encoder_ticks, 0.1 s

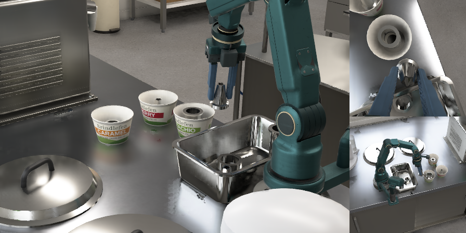R joints 3 12 104 -7 51 -152, 302 -80 134, 20 -11 -97, -45 -89 1, 31. Camera -610 762 640, 72 -56 -42, -61 -79 2
2084,2189,3236,1963,2631,318,31

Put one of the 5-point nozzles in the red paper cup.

2040,2325,3077,1942,2604,330,22
